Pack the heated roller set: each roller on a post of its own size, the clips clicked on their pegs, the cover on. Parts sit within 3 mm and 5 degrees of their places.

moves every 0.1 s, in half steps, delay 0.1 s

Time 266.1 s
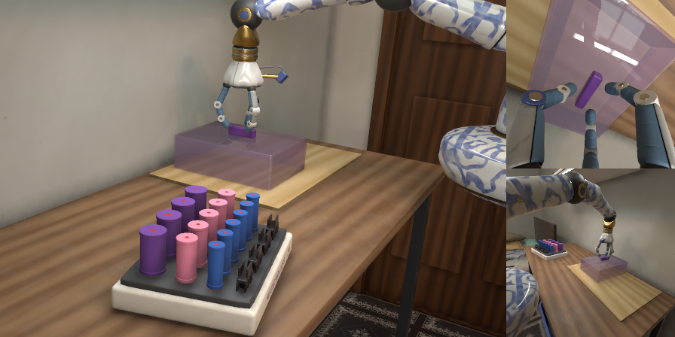C519 R498584578500600500450500413049t500468647i529517646m472517647e576501564

Rt500506500i491495500m506496500
R500504500t500501500i495497500m505497500
Rt500502499i499499499m502499499
Rt500507497i495497497m507496497
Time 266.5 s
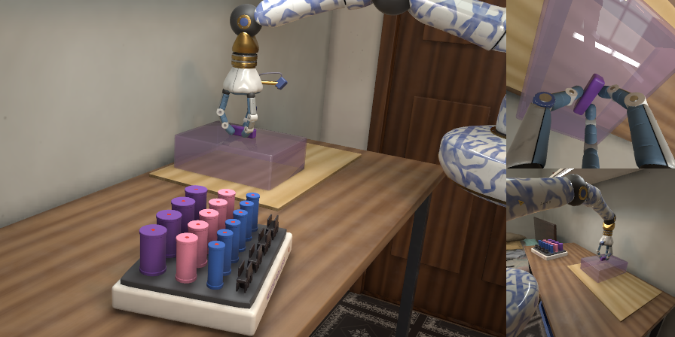C519 R498587578500600500450500413026t500478647i517510647m482511647e575503564

Rt500512495i489494494m512493493
Rt500514494i487492493m513492492
Ri490493494m510492494
Rt500514494i494492496m506492496
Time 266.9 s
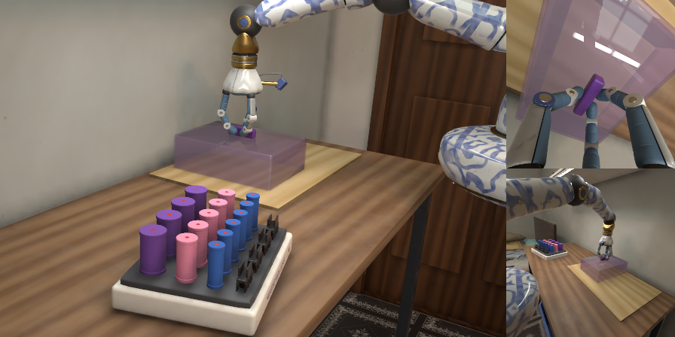C519 R498588578500600500450500413018t500480646i513509644m488509645e575503564

Ri496492497m504492497
hold
R500496500
R500484500i497491497m503491497
R500468500
R502440499
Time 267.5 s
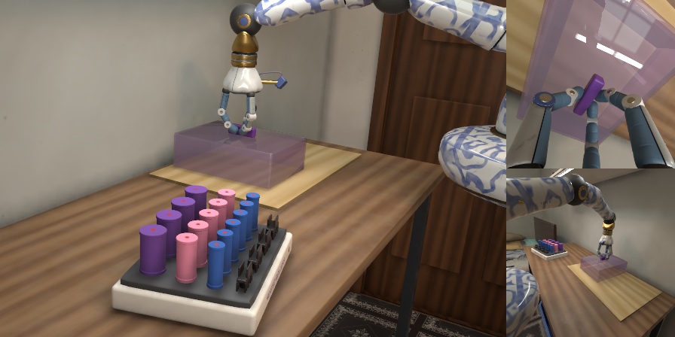C519 R498587578500600500451500413015t500480646i511509644m490509644e576502564

R502416499
R502406499
R502406499i498491496m502490497
R502408499
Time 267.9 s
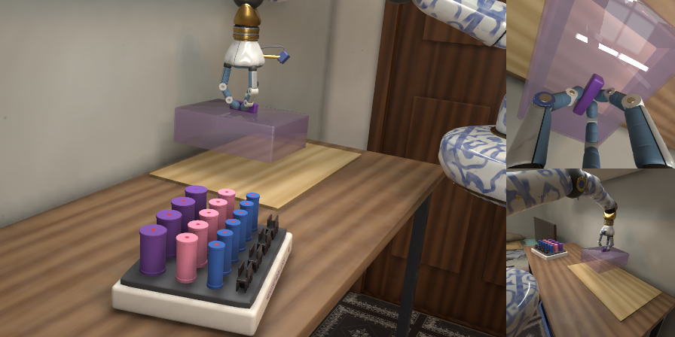C519 R498570578500600500450500413015t500480647i511508644m490508644e578497563

R502414499
R502444499
Rt500514494i493494496m508494495
hold
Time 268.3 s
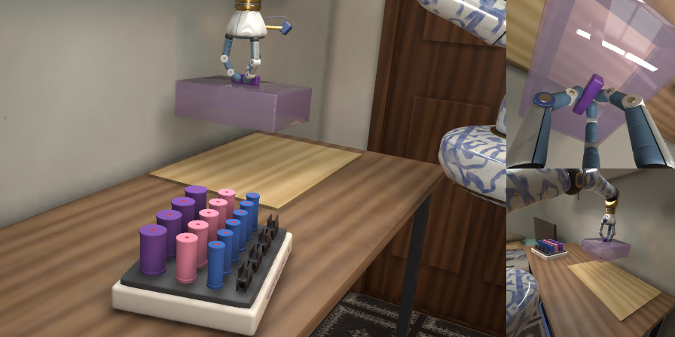C519 R498556578500600500451500413015t500479647i511508643m490508644e578494562

hold
Rm506492495
hold
hold
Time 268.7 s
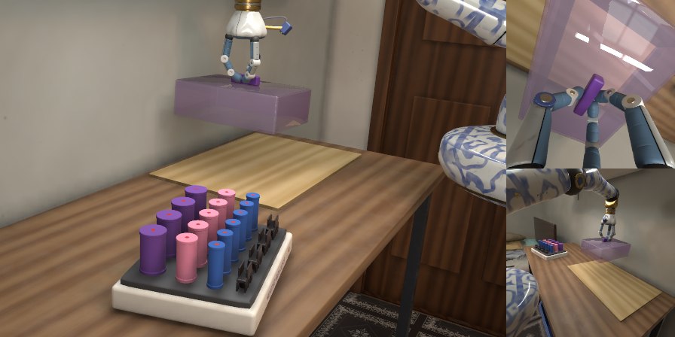C519 R498556578500600500451500413014t500480647i510509643m492509643e578494562

R501498502
hold
Ri495492496m504491496
hold
hold
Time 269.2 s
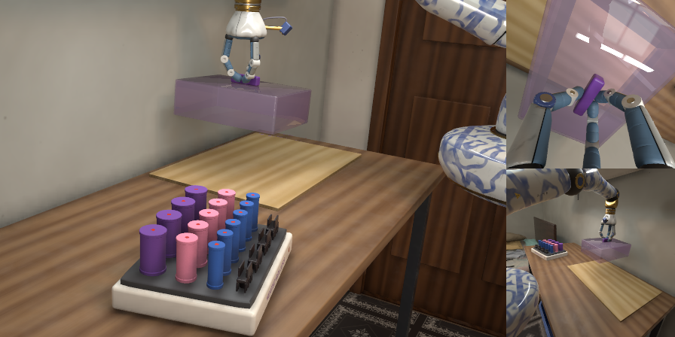C519 R498556578500600500451500413014t500480647i509509643m492509643e578494562

B500502500
Ri494493496m506493496 B499509500
B498518500
B497528500
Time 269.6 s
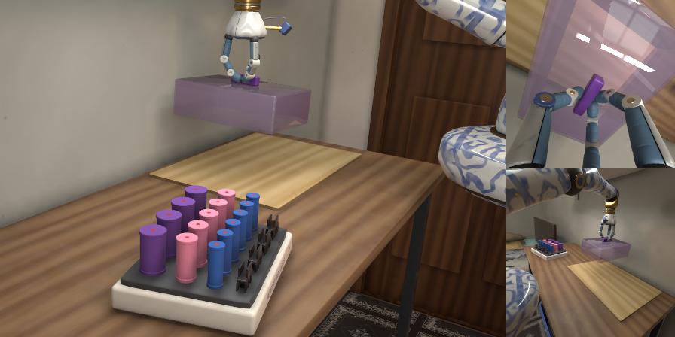C519 R498556577500600500450500413014t500480647i509509643m491509643e578494561

B496536501
B496542501
B495545500
B495547500
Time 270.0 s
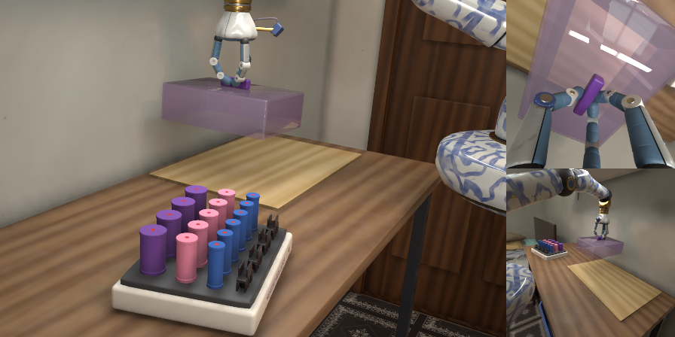C519 R492556564500600500451500413014t500480647i509509643m492509643e572494548

B495547500
B496544501
B496539501
Rt500513494i495494496m505492496 B497532500
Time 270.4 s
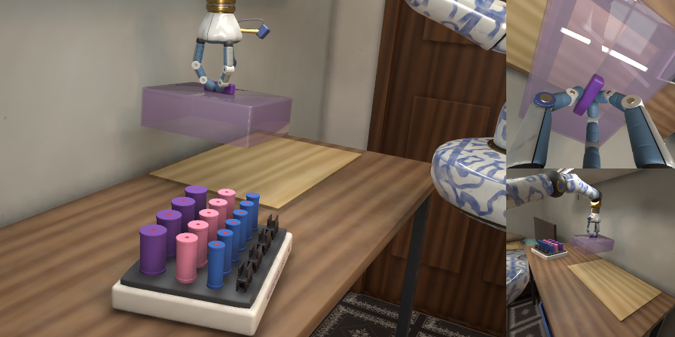C519 R485556548500600500451500413014t500480647i509509643m492509643e564494530

B498523500
B499512500
hold
hold
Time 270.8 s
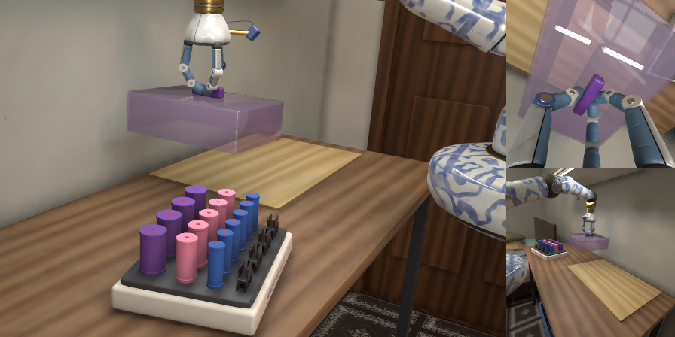C519 R479556537500600500451500413014t500480647i509509643m492509643e559494521

hold
hold
R502490495
R503484489500502500500
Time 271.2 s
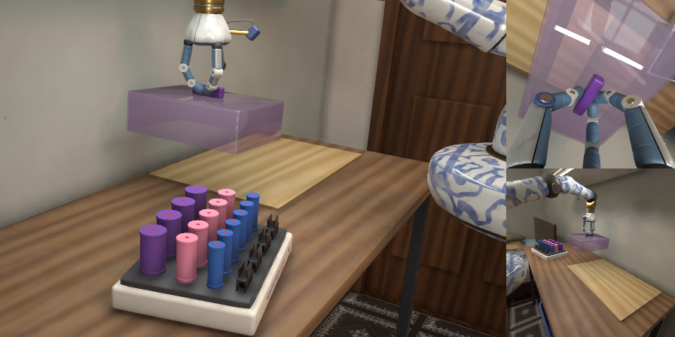C519 R479556537500600500451500413014t500480647i509509643m492509643e559494521

R504476475500512500500
R505474460500522500500
R508474445499528498500
R508474433499530498500
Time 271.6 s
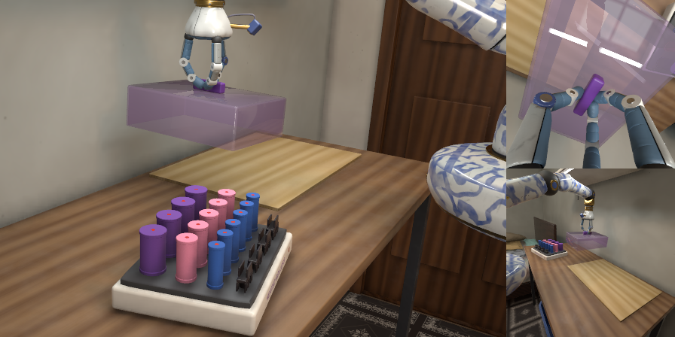C519 R480552532500600500444500417014t500480647i509509643m492509643e560491519

R509478422501530497500
R509482414501528497500
R511486409499528498500
R511490409499528498500
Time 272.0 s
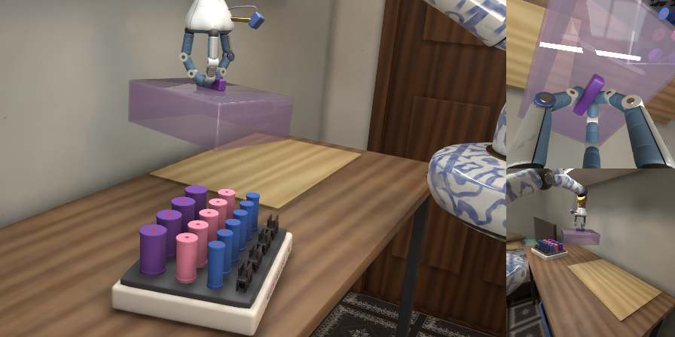C519 R482548517502600500428501431014t500480647i508509643m492509643e562486511

R511490409500528500500
R511492409499528498500
R511492409499530498500
R511494409499530498500
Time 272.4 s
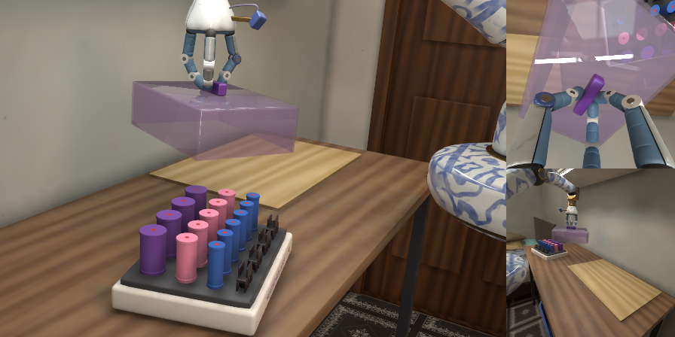C519 R483547498502600500415502447014t500480647i508509643m492509643e564482502

R511494409500528500500
R511492409502528499500
R511494409501528497500
R509498410499528498500
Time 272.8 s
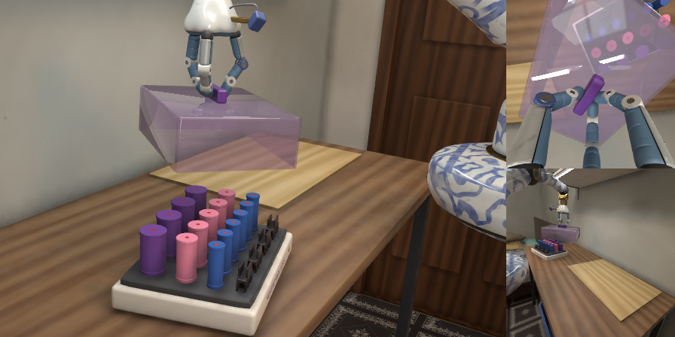C519 R485546479503600500406503466014t500480647i508509643m492509643e564482493

R510504412500528500500
R512512411500530500500
R510526416499530498500
R508544429501528497500
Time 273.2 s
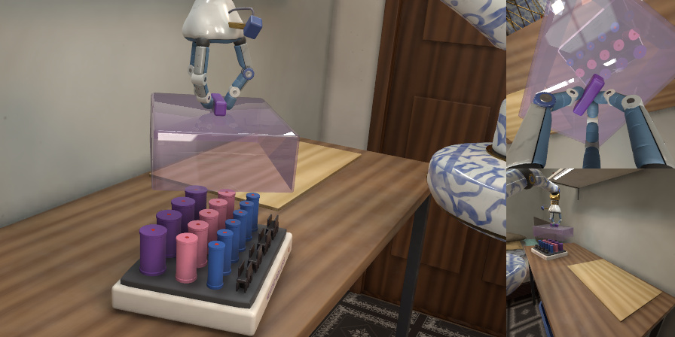C519 R487547460504600500401504487014t500480647i508509643m492509643e563486483

R503564452502528499500
R501576474500528500500
R501578493500528500500
R500570500500528500500
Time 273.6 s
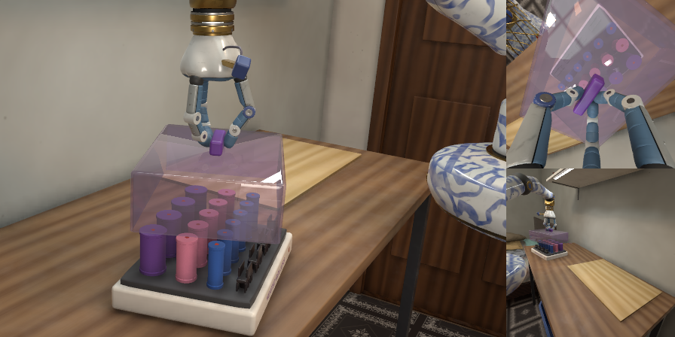C519 R488560449506600500400506508014t500480647i508509643m492509643e562493476

R500554500500524500500
R500536500500516500500
R501516502500508500500
hold
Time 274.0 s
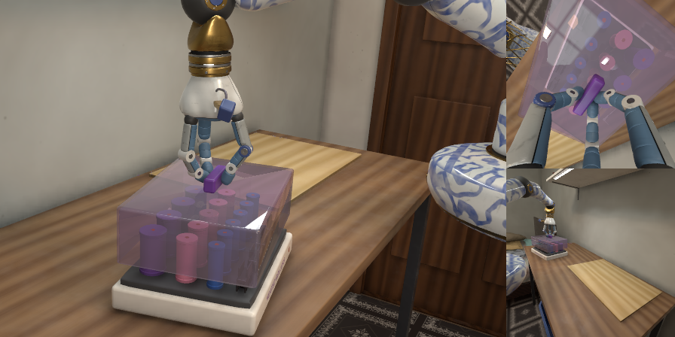C519 R488573449506600499403506525014t500480647i508509643m492509643e560495476

hold
hold
hold
hold
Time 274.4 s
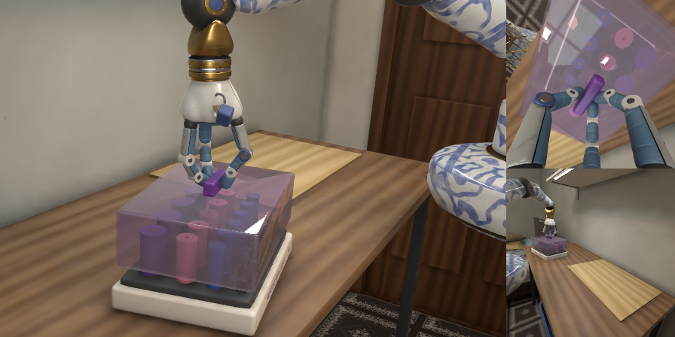C519 R488573449506600499404506526013t500480647i508509643m492509643e560495476

R500502496499500498500
R499508494497500499500
R499514494497500499500
R499512498
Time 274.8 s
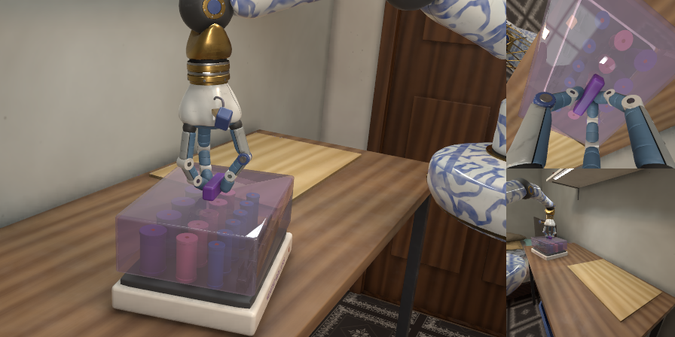C519 R488575448507600498404507526013t500480647i508509643m492509643e560497476

R500514500
R501514502
R501514502
R500512500
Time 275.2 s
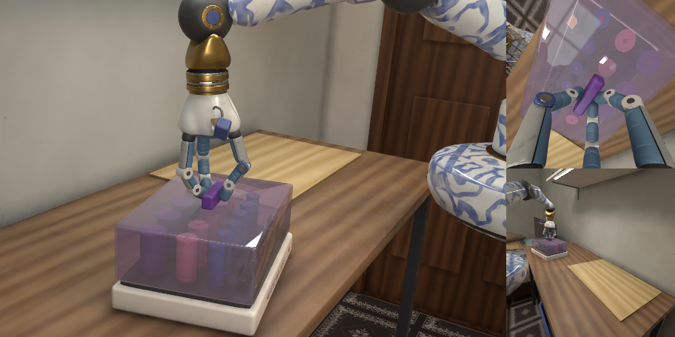C519 R488578448507600498404507526013t500480647i508509643m492509643e559498476

R500510500
R502506499
hold
hold
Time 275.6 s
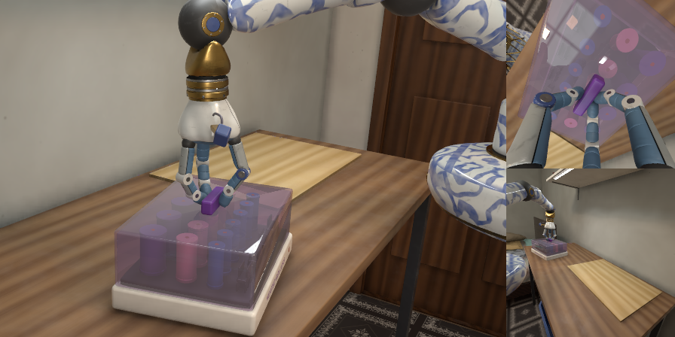C519 R488580448507600498404507526013t500480647i508509642m492509643e559499475

R500504500t500509496i497495498m504494497
Rt500503499i499498499m501498499
R501502502t500499500i501500500m499500500
R501500502t500499500i501501500m499501500
R500498500t500498500i502501500m498501500
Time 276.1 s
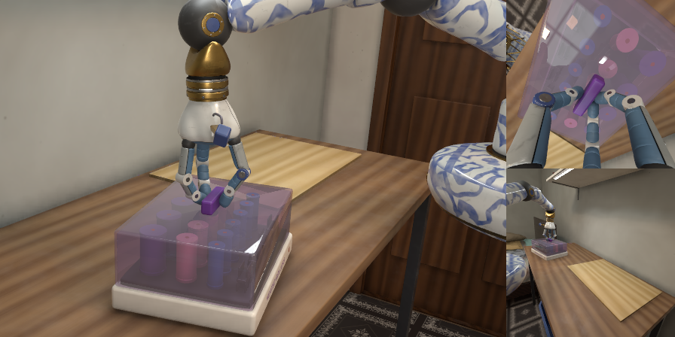C519 R488580448507600498404507526015t500479647i509510643m492510643e559499476

R502494499t500498499i503501500m497501500
R502486499t500495499i507503501m492503501
R503474501t500490500i516506503m484506503
R504456503t500485500i522508503m478508503
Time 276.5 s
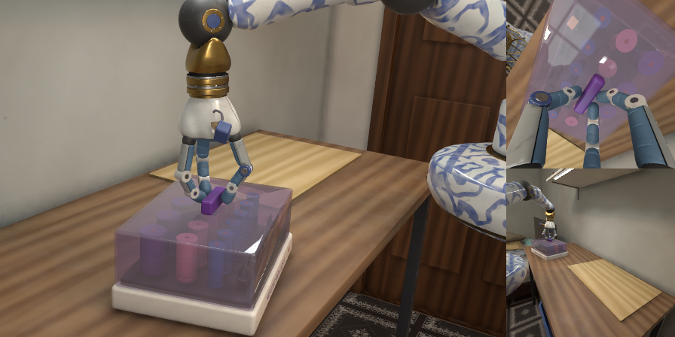C519 R488578448507600498404507526024t500475646i513512643m487512643e559499476

R510442506501500502500t500483501i521509503m479509503
R526436510t500488500
R547440517501500502500t500494500i508503501
R567452524501500502500m496501500
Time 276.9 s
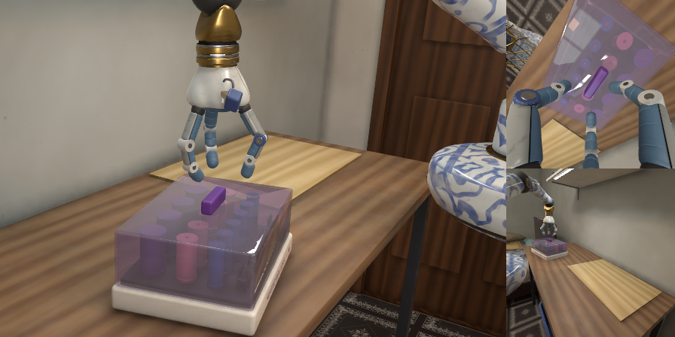C519 R492567449505600498404506526066t500458647i534521646m465521647e563490477

R582464532501500502500i502500500
R591476536501500502500
R594484536
R596492535
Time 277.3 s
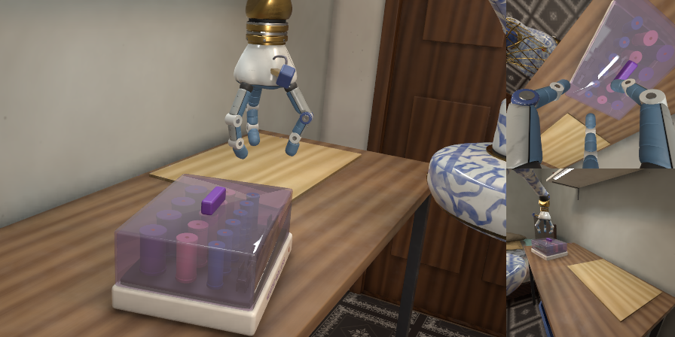C519 R506561454503600499403503525069t500457647i537521647m463521647e577470482

R596496535500502500500
R596502535501502502500
R593506535503500501500
R587510531
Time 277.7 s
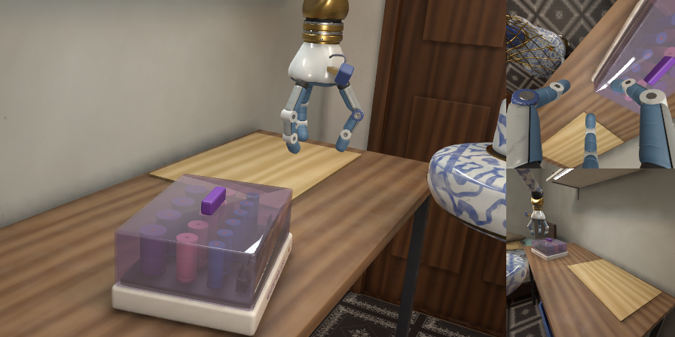C519 R529560462501600499403501526070t500457647i537521647m463521647e593457487

R576514528502500499500
R556516521
R537514513500500500500
R519508505500500500500
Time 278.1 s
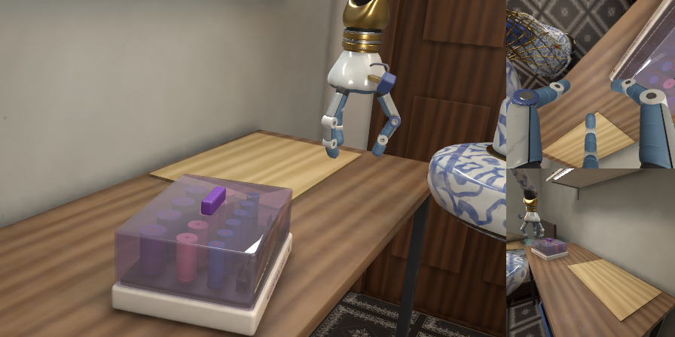C519 R543563468500600500403500526070t500457647i537521647m463521647e604451491

hold
R501500502
hold
hold
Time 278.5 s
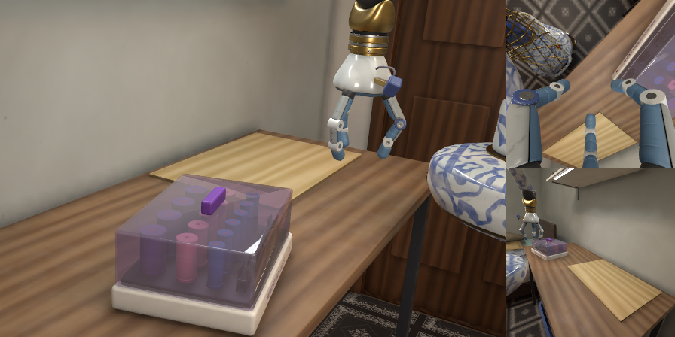C519 R545563468500600500403500526070t500457647i537521647m463521647e605450491

hold
hold
hold
hold
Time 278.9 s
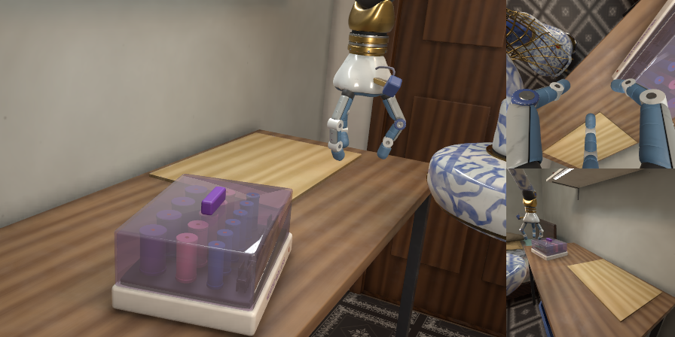C519 R545563468500600500403500526070t500457647i537521647m463521647e605450491

hold
hold
hold
hold
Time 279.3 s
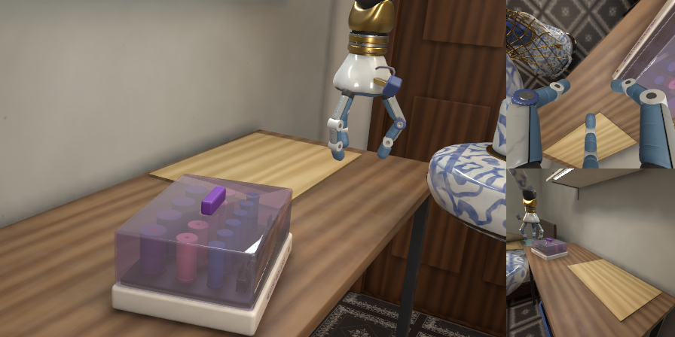C519 R545563468500600500403500526070t500457647i537521647m463521647e605450491

done
